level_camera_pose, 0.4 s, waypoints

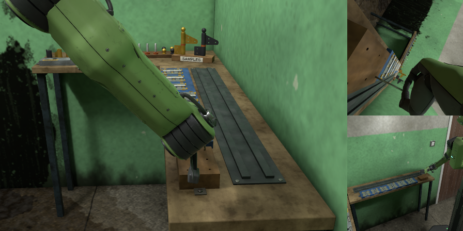R 70 298 728, 66 22 72, -74 3 67, 0, tips 18 39 106, 20 52 108, 7 43 68, -10 40 60. Base. Camera 406, 0 37 93, 100 0 0
R518574432566522572426503567000t500500500i500500500m500500500r500500500 B500500500

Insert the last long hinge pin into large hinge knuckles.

R518567432558523578419503559000t502511493i501489493m500500496r500501497
